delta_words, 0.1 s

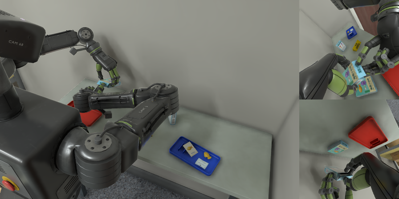R -207 632 825, 31 -5 95, -49 85 20, 12, tips 15 33 124, 24 60 125, 6 60 125, -10 40 66, -22 39 59. L -185 635 872, 3 100 -7, -87 6 48, 51, tips 15 -14 124, 24 -81 126, 7 -80 125, -10 -43 56, -22 -42 51. Base. Camera 773, 1 65 76, 100 -1 0

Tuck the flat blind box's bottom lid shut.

R left 1 up 1 near 1 tipaway 1 cw 1 tipright 1 close 1t500500500i500500500m500500500r500500499l500500500 L right 0 close 15t501483498i499507499m500509498r500500500l500500500 B500500500
